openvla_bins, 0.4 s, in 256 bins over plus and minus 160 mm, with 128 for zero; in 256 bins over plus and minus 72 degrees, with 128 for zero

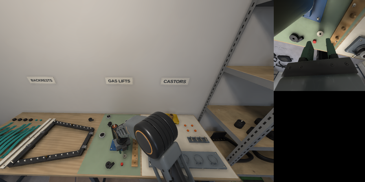R -96 404 639, 0 87 49, 89 -22 40, 39. Base. Camera 766, 0 -87 -49

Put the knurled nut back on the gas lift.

132 167 145 128 114 120 105 128 128 128
